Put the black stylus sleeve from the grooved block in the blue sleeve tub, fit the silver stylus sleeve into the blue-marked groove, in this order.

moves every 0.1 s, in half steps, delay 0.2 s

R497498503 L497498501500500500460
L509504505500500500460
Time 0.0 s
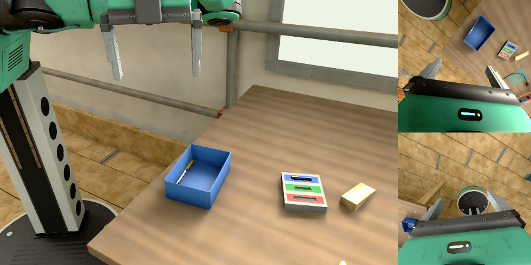C533 R365545287500600500400500493110e282502329 L480543364500600500600500506110e508528443

L527516508500502500460
L550530514500504500474
L570542518500506500500
R499498502 L582550519500506500500
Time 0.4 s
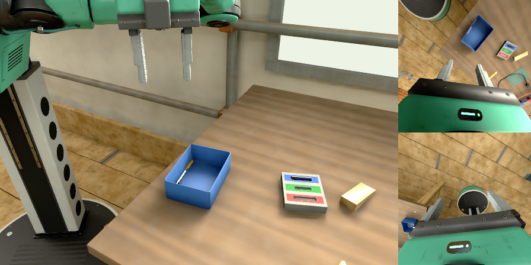C533 R365545287500600500400500493110e282502329 L486547365500600500600500504050e507531447

L584552520498506499500
L584552520499508497500
L584552520501508498500
L584552520501508498500
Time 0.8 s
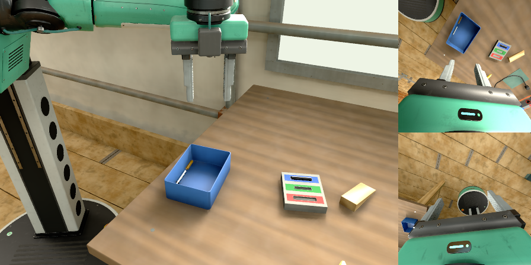C533 R365545287500600500400500493110e282502329 L504558369500600500600500499050e505539455

L584552518501506498500
L586552519501506498500
L586550521499506497500
L584552520499506497500
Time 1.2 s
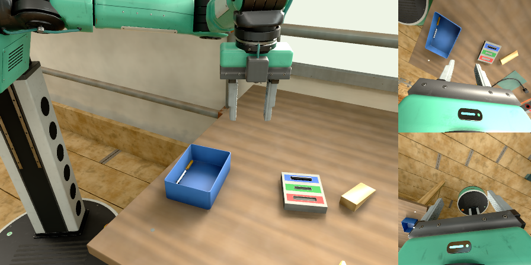C533 R365545287500600500400500493110e282502329 L523570372499600501600501494050e503542459

L582556519498508499500e499512496
L574564517500508500500
L565574514501506498500
L547574511499504496500e500508492
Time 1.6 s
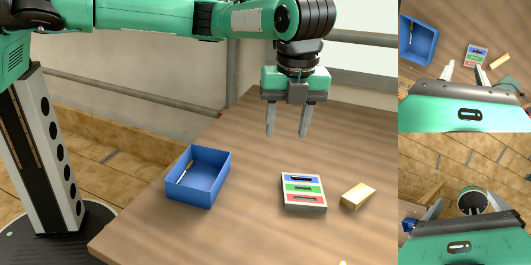C533 R365545287500600500400500493110e282502329 L541583376499600500599501489050e503544460

L527566508499504497500e498518493
L510550503
L502530501
L497514501
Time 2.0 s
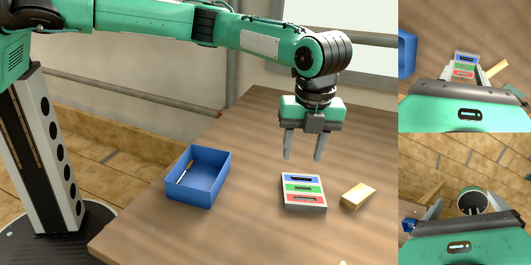C533 R365545287500600500400500493110e282502329 L548598377500600500599501486050e503547459

L497506501
hold
hold
hold
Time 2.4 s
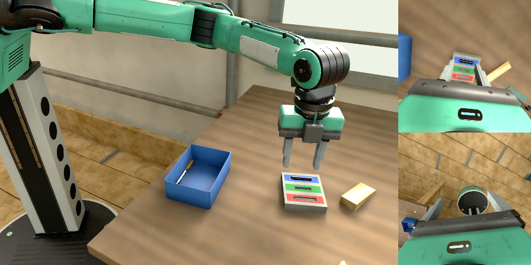C533 R365545287500600500400500493110e282502329 L548600377500600500599500486050e503547459

hold
hold
L495494503
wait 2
L497496503
hold
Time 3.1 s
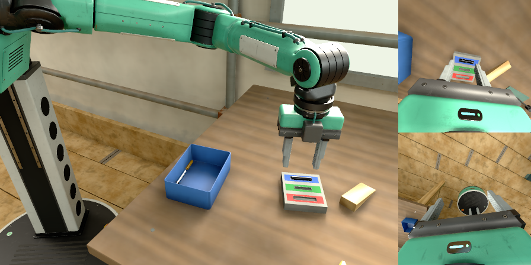C533 R365545287500600500400500493110e282502329 L548600377500600500599500486050e502547459

L499500502
L503514499500502500500
L506526495
L506528495500502500500
L502524501
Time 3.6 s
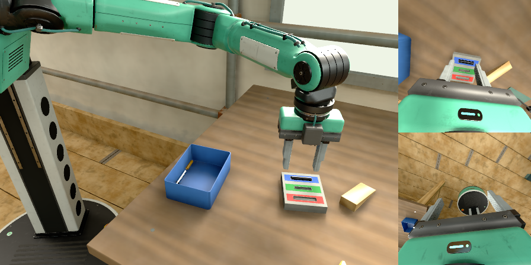C533 R365545287500600500400500493110e282502329 L549603376500600500599500485050e503547458

L499514502
L497506503
L497500501
hold
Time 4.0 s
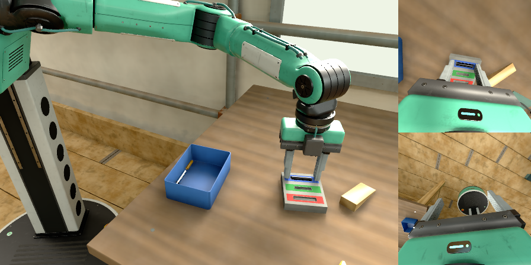C533 R365545287500600500400500493110e282502329 L549607376500600500599500485050e503547457

hold
L497496503500500500460
L497496503500500500460
L497498501498500499460
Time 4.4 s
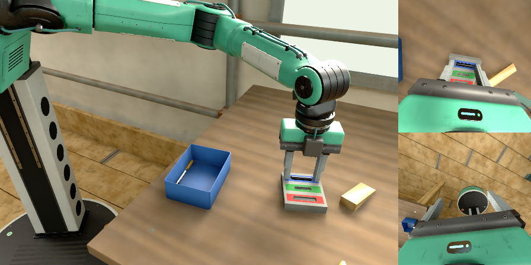C533 R365545287500600500400500493110e282502329 L549607376500600500599500485042e503547457

L497498501498500499490
L497496501500500500490
L499496502500500500490
hold
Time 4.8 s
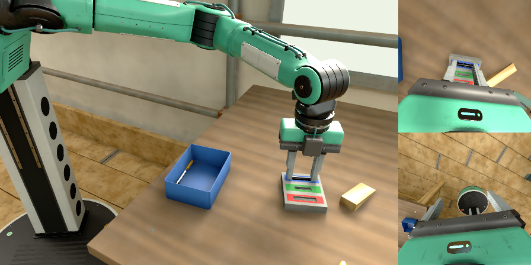C533 R365545287500600500400500493110e282502329 L549607376500600500599500485039e503547458

L497498503
hold
hold
hold
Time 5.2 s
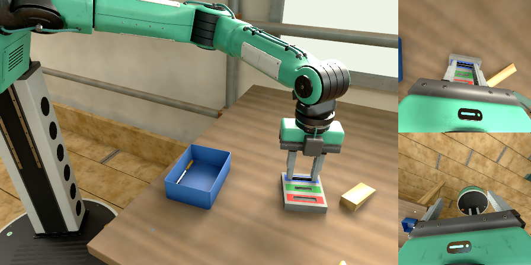C533 R365545287500600500400500493110e282502329 L549607376500600500599500485039e503547458

L497472501501508498500
L496444501501520498500
L483426501500536500500
L468426501502550501500
L451452501502560501500e500494506
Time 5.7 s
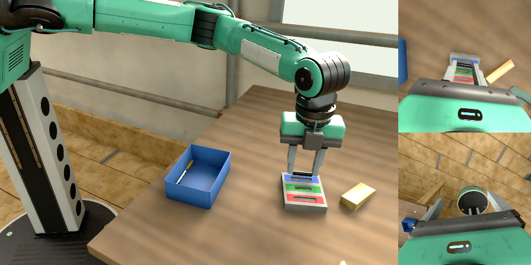C533 R365545287500600500400500493110e282502329 L549600376501600500597499474039e503547458

L437482499499564502500e495502517
L431500499499566502500e495504517
L429502501500566500500
L429502501502566501500
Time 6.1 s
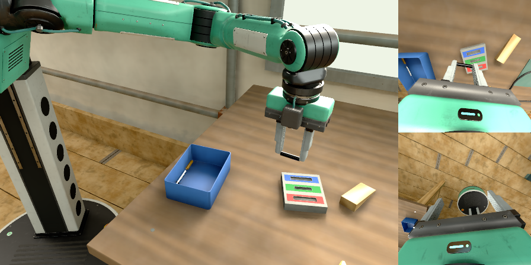C533 R365545287500600500400500493110e282502329 L538592376500600500576500435039e501548462

L427502500501566503500
L429502501499564502500
L429502501499566502500
L431502499499566502500
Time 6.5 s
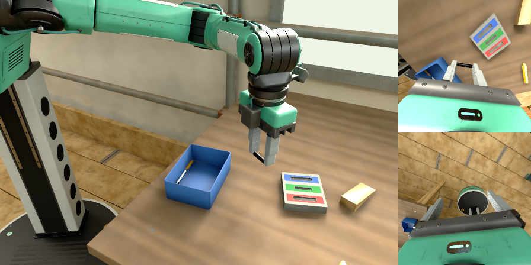C533 R365545287500600500400500493110e282502329 L523593376500600501535500406039e500550466

L431502499500564500500e501490504
L435502501500558500500e499496502
L443500501499550502500e497514497
L460500500499536502500e497518495
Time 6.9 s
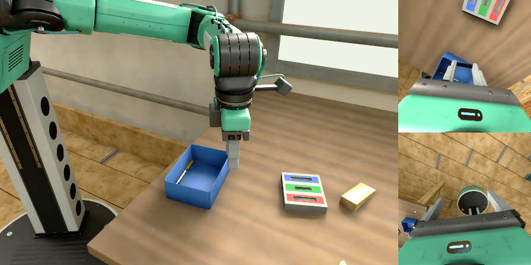C533 R365545287500600500400500493110e282502329 L508594375501600500487501401039e499550468

L477498501500522500500
L487498500500510500500
L493498502500504500500
L496498501500502500500
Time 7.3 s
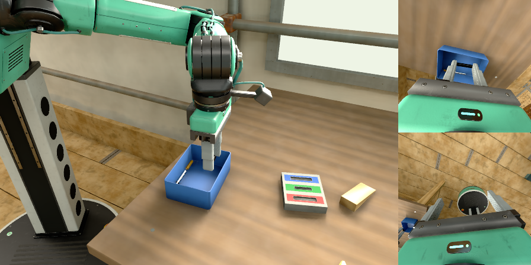C533 R365545287500600500400500493110e282502329 L501595375501600500464501407039e499553467

hold
hold
hold
L497518503
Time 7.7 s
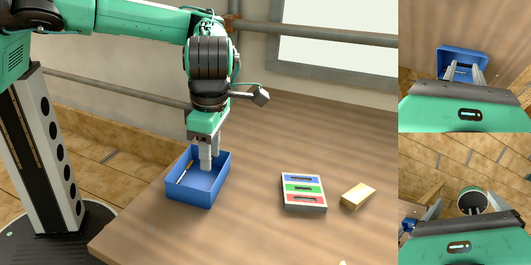C533 R365545287500600500400500493110e282502329 L500595375500600501463501407039e499552467

L496540505497502501500
L498554506
L499554504
L497542501
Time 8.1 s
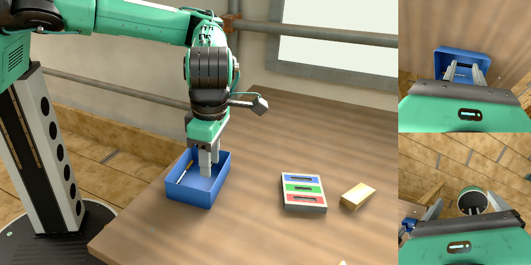C533 R365545287500600500400500493110e282502329 L500602375500600500462500407039e498554469

L497526501e497512497
L497512501e495518496
L497506501e495518494
Le497510495
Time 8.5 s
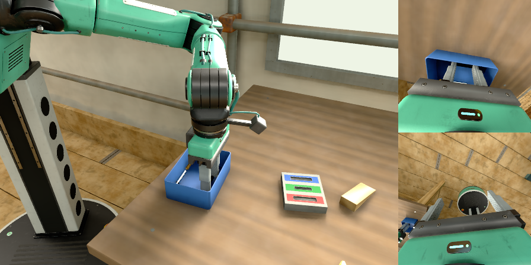C533 R365545287500600500400500493110e282502329 L500609375500600500462499407039e497556469

L499498502500500500510
L499496502500500500507
hold
hold
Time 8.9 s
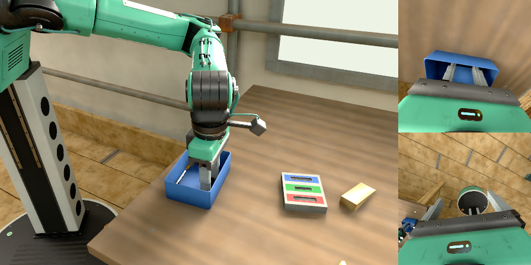C533 R365545287500600500400500493110e282502329 L500610375499600500462499407046e496558469

hold
L497498503
hold
L497498501
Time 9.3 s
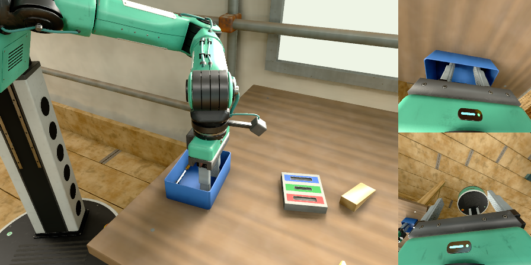C533 R365545287500600500400500493110e282502329 L500610375500600500462499407046e496558469

hold
hold
hold
L492482504
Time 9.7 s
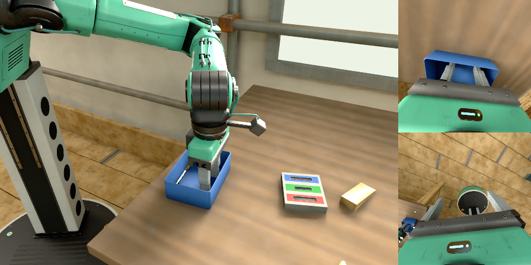C533 R365545287500600500400500493110e282502329 L500610375500600500462499407046e496558469

L485470508
L468476515501500503500
L452492520503502505500
L447500521503500505500
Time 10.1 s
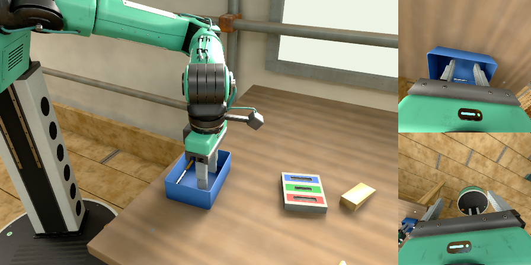C533 R365545287500600500400500493110e282502329 L497606377499600500462500407046e495558470

L452502520503500505500
L466500515
L478500510
L490498505
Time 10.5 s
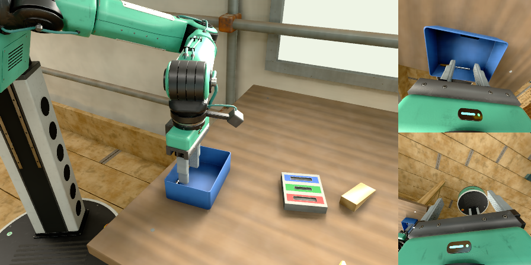C533 R365545287500600500400500493110e282502329 L488606380496600501462500408046e494560472

L492498504
hold
hold
hold
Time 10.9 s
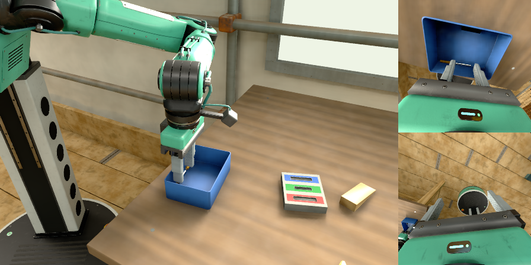C533 R365545287500600500400500493110e282502329 L486607381496600502462500408046e493561473

hold
hold
L499498502
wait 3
L497508501501500503500
L495516503
L497516503
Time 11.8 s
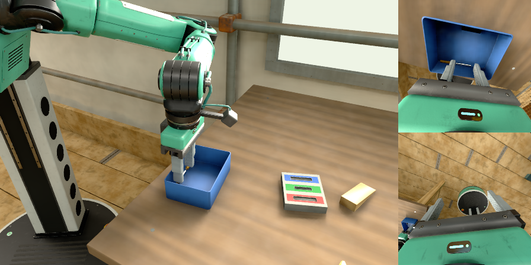C533 R365545287500600500400500493110e282502329 L486607381495600502462500408046e493561473

L497510503
L497504501
L497502501
hold
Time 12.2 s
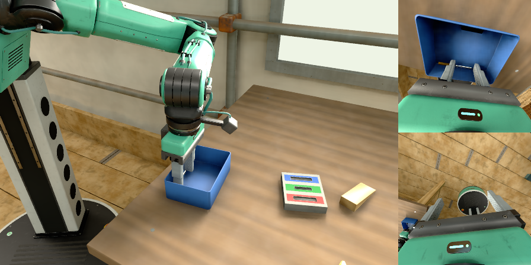C533 R365545287500600500400500493110e282502329 L486610381494600502462500408046e493561473

hold
L499498502500498500460
L499498502500498500460
L497498501500500500460
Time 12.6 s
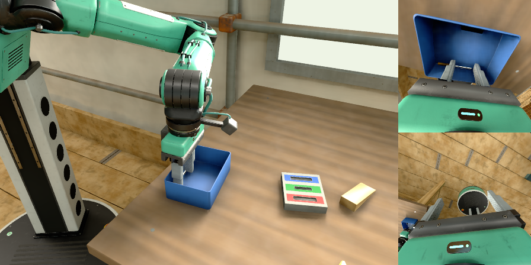C533 R365545287500600500400500493110e282502329 L486611381494600502462500407040e493561473

hold
hold
hold
L499478502498500499500
L499456502
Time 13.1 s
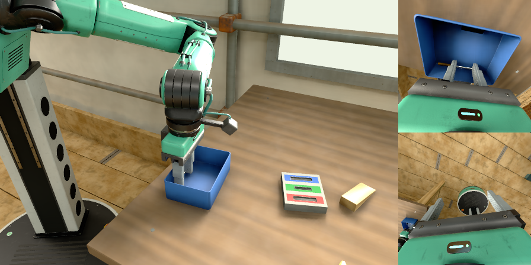C533 R365545287500600500400500493110e282502329 L486611381494600502462500407039e493561473

L499440502
L502432501500498500500
L523432499500482500500
L547444498500464500500
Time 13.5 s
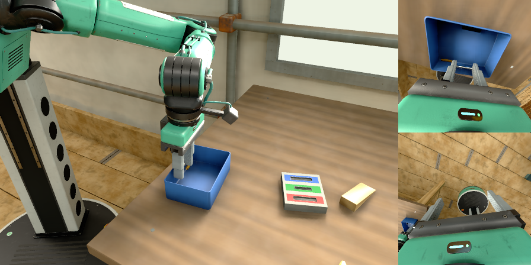C533 R365545287500600500400500493110e282502329 L486601381495600501463499407039e494560472

L568466498501450498500
L578490497501440498500e506494494
L585500497501436496500
L585500497501436496500
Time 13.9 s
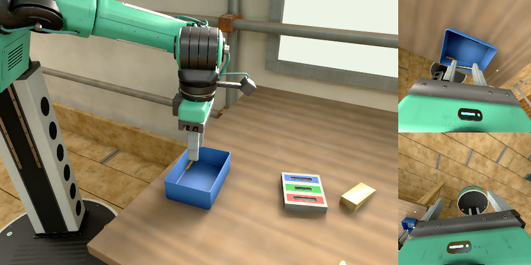C533 R365545287500600500400500493110e282502329 L498592380494600500491500400039e495560470

L585500497499438496500
L585500497499436496500
L585502497501436496500
L585502497501436496500
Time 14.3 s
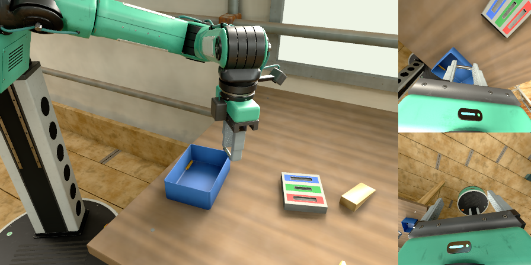C533 R365545287500600500400500493110e282502329 L516593379496600498537500407039e496560468

L585500497501436496500
L582500499501438496500e518476470
L580504498503438499500
L572514497503438499500
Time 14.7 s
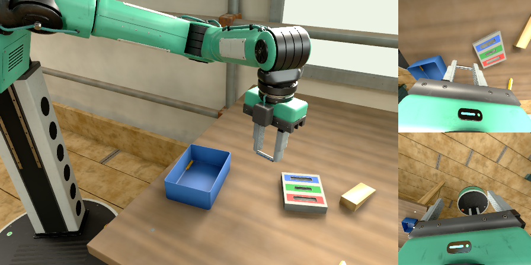C533 R365545287500600500400500493110e282502329 L535593378498600498577500436039e499557462

L551532499501446496500
L527546502501458496500
L510542503501472498500
L499526502500484500500
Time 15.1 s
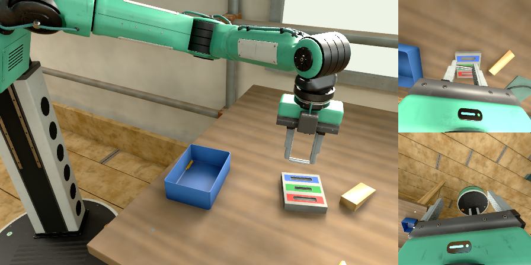C533 R365545287500600500400500493110e282502329 L549599378500600499596500473039e501555457

L496512501500492500500
L497504501
L497500501
hold
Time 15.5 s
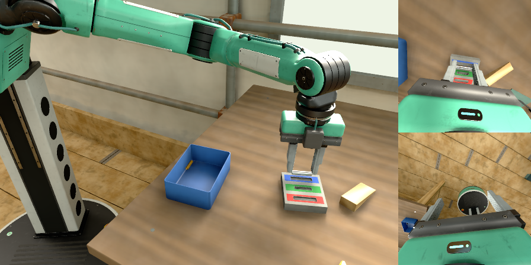C533 R365545287500600500400500493110e282502329 L550604377500600500599500484039e500556457

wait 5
L497496503
hold
hold
L497498501501498498500
hold
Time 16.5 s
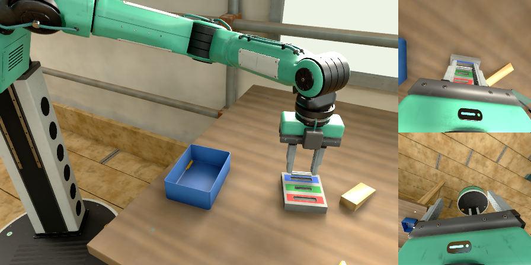C533 R365545287500600500400500493110e282502329 L549604378500600499599500484039e500557457

L499500502
L499504504
L499508504
L499508504
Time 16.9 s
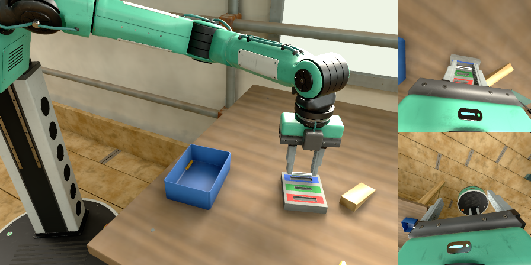C533 R365545287500600500400500493110e282502329 L550605378500600500599500485039e500557457

L499506502
L499504502
L497502501
Le505490497
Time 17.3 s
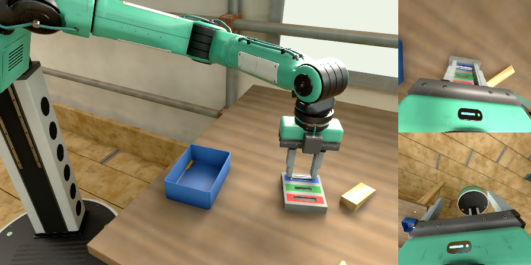C533 R365545287500600500400500493110e282502329 L550607378500600500599500485039e500557457

L497500501
L497502503
L497502503500498500500
L499498502500500500500
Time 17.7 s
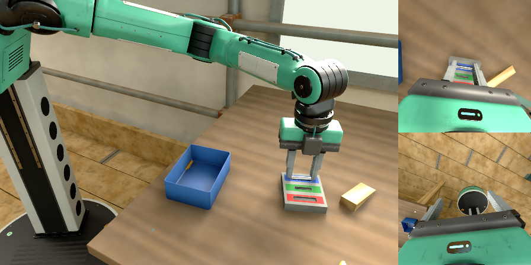C533 R365545287500600500400500493110e282502329 L550608378500600500599500485039e500556458

hold
hold
hold
L497498503
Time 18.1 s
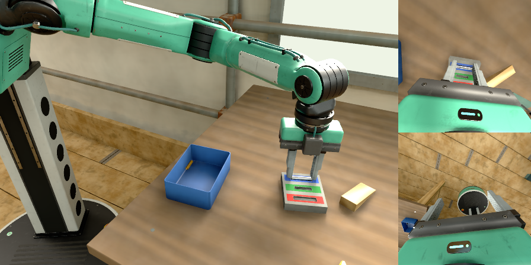C533 R365545287500600500400500493110e282502329 L550608378500600500599500485039e500556457

hold
L497498503500500500511
hold
hold
L497496501
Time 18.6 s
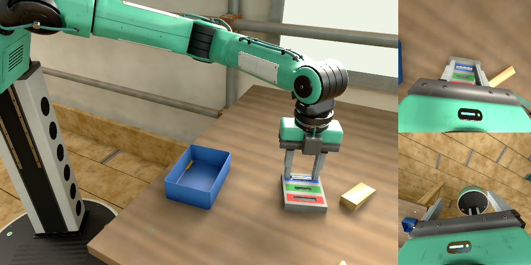C533 R365545287500600500400500493110e282502329 L550608378500600500599500485050e500556458

L497494501
L497476501
L497452501
L497428501
L497414501
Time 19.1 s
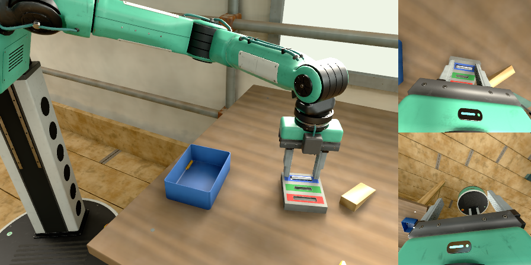C533 R365545287500600500400500493110e282502329 L550605378500600500599500485050e501556458

L497426501
L497450501
L497474501
L497490501
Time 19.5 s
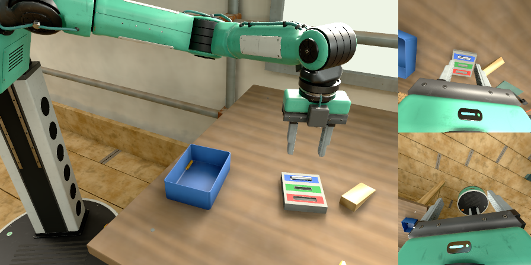C533 R365545287500600500400500493110e282502329 L550590378500600500599499485050e502553456

hold
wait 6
L497496501500498500500
hold
L497496501500500500500
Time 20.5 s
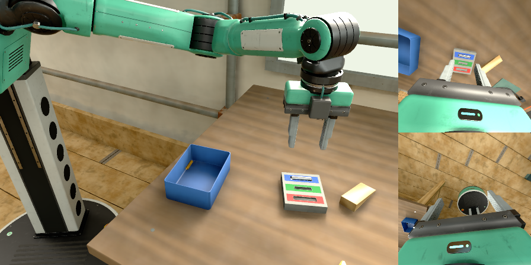C533 R365545287500600500400500493110e282502329 L550588378500600500599500485050e502553456

hold
hold
L499498504
hold
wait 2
